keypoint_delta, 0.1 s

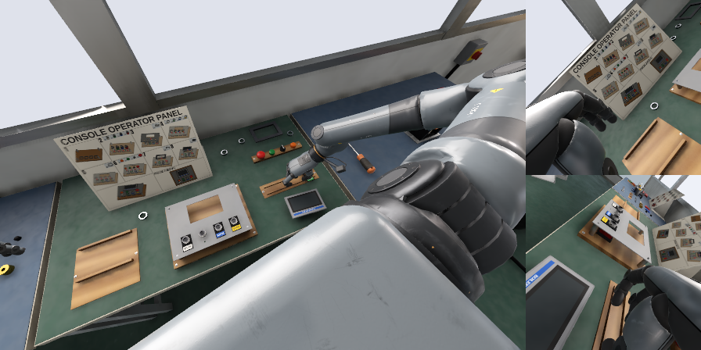R 131 649 385, -1 100 0, -97 -1 -24, 26, tips 17 17 107, 27 75 109, 6 43 75, -13 41 66. L -528 426 32, 1 100 -1, 12 -1 -99, 85, tips 17 4 123, 28 -98 125, 6 -98 124, -13 -41 67. Base. Head -33 57. Camera 714, 0 84 54, 100 0 0

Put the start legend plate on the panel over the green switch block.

R541504531504500501496500499t500500500i500500500m500500500r500500500 L499500500501499496500499505t500500500i500499500m500500500r500500500 E500500
